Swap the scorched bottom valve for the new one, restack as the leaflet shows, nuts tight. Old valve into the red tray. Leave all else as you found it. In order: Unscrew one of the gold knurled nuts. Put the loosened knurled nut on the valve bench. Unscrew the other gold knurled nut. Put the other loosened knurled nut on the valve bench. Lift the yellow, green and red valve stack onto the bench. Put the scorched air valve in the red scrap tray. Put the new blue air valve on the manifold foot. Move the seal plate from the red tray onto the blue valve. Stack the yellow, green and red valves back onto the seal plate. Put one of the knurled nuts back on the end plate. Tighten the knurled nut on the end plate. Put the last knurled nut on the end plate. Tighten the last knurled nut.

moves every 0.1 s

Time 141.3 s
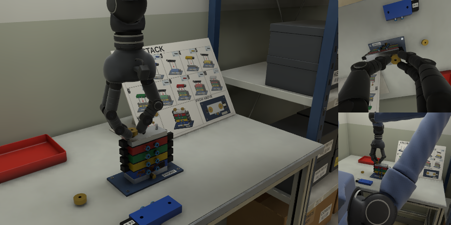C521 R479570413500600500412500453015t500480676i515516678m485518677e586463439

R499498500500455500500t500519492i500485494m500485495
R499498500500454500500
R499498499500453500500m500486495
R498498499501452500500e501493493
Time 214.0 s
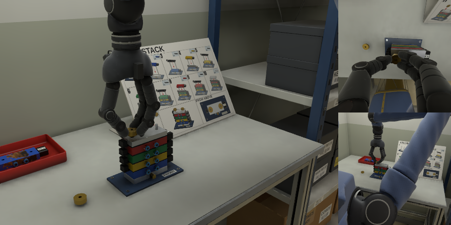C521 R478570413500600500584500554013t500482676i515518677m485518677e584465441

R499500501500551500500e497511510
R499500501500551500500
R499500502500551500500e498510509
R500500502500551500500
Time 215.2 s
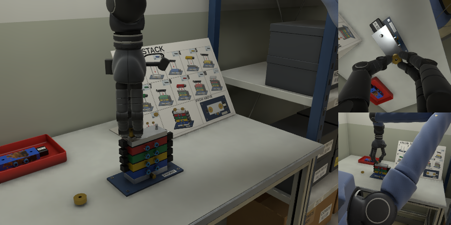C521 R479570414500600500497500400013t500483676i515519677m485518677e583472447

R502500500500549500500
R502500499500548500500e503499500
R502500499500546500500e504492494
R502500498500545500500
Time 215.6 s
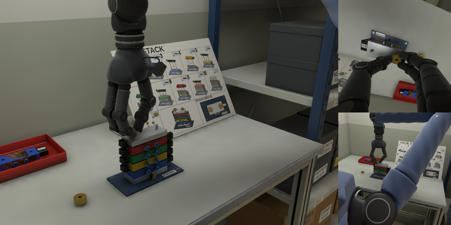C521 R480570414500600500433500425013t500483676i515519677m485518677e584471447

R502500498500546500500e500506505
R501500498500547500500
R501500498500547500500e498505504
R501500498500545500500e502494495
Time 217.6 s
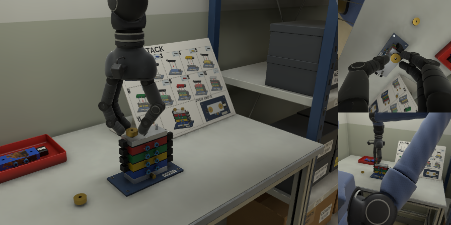C521 R480569413500600500402500521027t500475676i515525678m485523677e586465441

R501499500501450500500t500498500
R500498500501450500500t500500501e502492492
R500498500501450500500m500501501
R499498499500450500500e502492492
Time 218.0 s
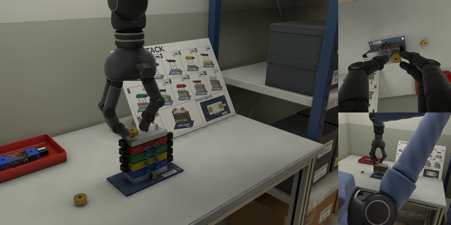C521 R479569414500600500414500449029t500474677i515525678m485525678e587461437

R500499499500451500500
R499499500501451500500e501491490
R499499500501450500500
R499498499501450500500e500491489
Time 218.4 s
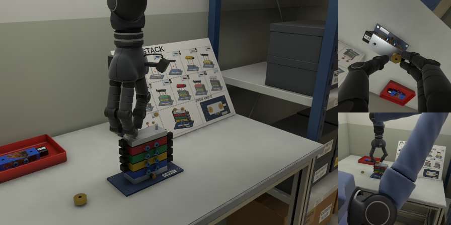C521 R479569414500600500472500404029t500474677i515525678m485525678e587457432

R499499498500450500500
R499499498500451500500e500491489
R499499499501451500500
R499498498501450500500e500490487
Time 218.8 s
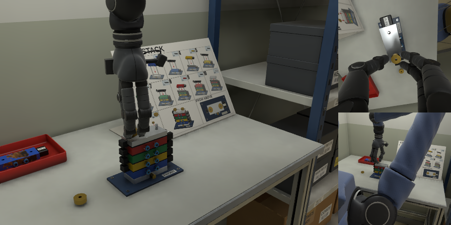C521 R479569414500600500543500410029t500474677i515525678m485525678e587452427

R499498498500450500500
R499498498500450500500e500491487
R499499498500451500500
R500499497501450501500e501490486
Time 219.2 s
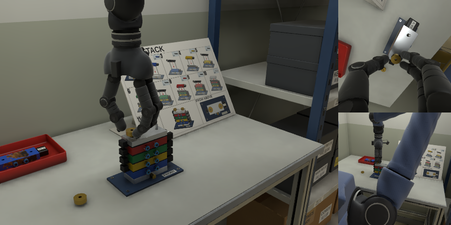C521 R478569414500600500593500463029t500474677i515525678m485525678e587448421

R500499497501450501500
R500498497500450500500e500491485
R500498497500451500500
R501499497500451500500e499491485
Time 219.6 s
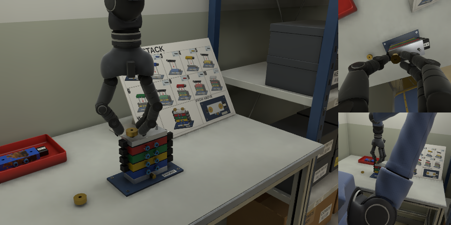C521 R478569413500600500593500536029t500474677i515525678m485525678e587444414

R501499498501450500500
R501498498501451500500
R501499498500451500500e499492484
R501499498500451500500
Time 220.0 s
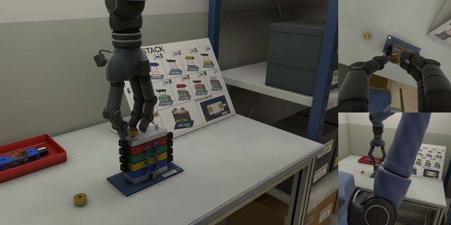C521 R478569413500600500545500589029t500474677i515525678m485525678e586439406

R502499498500451500500
R502498498500452500500e500496492
R501498499500453500500e501499498
R501499500500454500500e501501503
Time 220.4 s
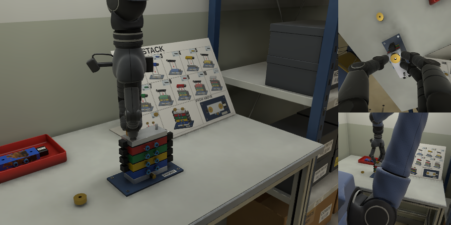C521 R479569413500600500476500597029t500474677i515525678m485525678e587437401

R501500499500462500500e501504509
R501501498500474500500e501507515
R500501499500486500500
R500500499
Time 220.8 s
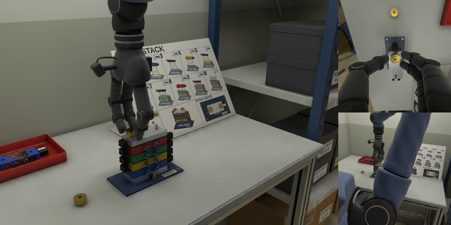C521 R479570413500600499445500583029t500474677i515525678m485525678e587439405

hold
hold
R499498498t500503500i500499501m500497500e499504508
Rt500506500i500496501m500494500e499507513
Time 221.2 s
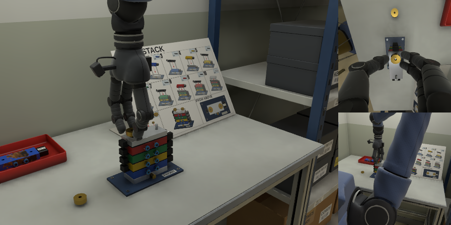C521 R479570413500600500445500583026t500475677i515524678m485524678e587439405

Re499507514
R500500498501501500500t500506500i500494500m500494500e499507513
R500499498501502500500t500500499i500494500m500494500e499507513
R500499498500504500500i500494499m500499499e499509515
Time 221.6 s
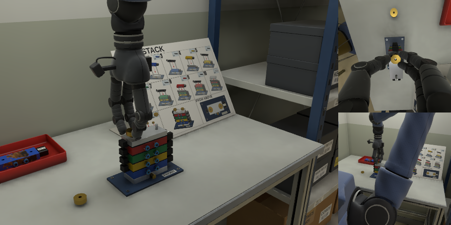C521 R479570413500600500446500584019t500478677i515520679m485519679e588442411

R499499498500512500500t500508497i500495497m500494497e499515526
R499499498500522500500t500516495i500491496m500490496e499525539
R499499498500534500500t500520493i500488495m500485495e497531545
R499499499500543500500
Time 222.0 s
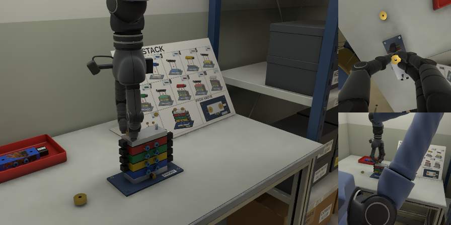C521 R479570412499600500482500598016t500480676i515518678m485519678e588451425

R499499499500548500500m500485494
R499499499500550500500
R499499499500551500500e496512513
R499499499500550500500
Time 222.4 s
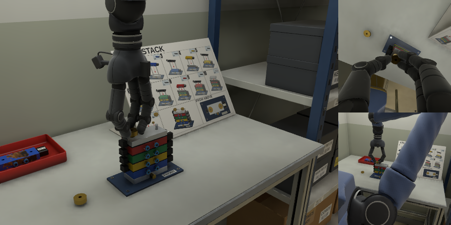C521 R478570413500600500553500585015t500480676i515517677m485519678e586456432

R499499499500549500500e496511511
R499499500499550500500
R499499500500550500500e497510511
R500499500500549500500
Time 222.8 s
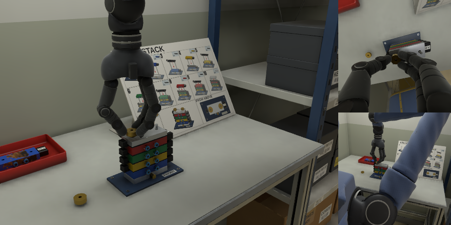C521 R478570413500600500596500527015t500481676i515517677m485519678e585461436

R500499499500547500500e497509510
R500499499500546500500e499504504
R500499499500547500500e499503502
R500499499500548500500
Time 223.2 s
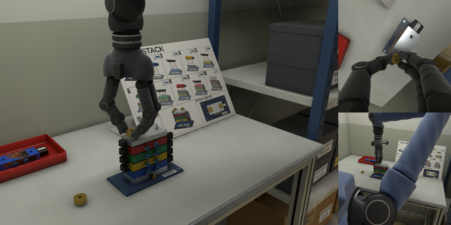C521 R478570414500600500591500458015t500481676i515518678m485519678e585463438

R500499499499549500500e498510510
R500499499499550500500
R500499499500550500500e498510510
R500499499500549500500
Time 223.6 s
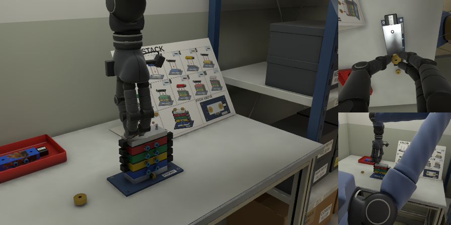C521 R479570414500600500539500408015t500481676i515518678m485519678e584467442

R500499498500550500500e498509509
R500499498500550500500
R500499498500550500500e499510508
R500499498500550500500
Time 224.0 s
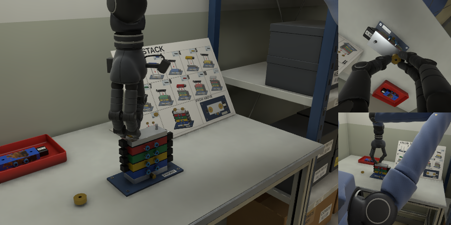C521 R479570414500600500467500406015t500481676i515518678m485519678e584470445

R500499498500549500500e499509508
R500499498500548500500
R500499498500547501500e501502502
R499499498500546501500e504494495
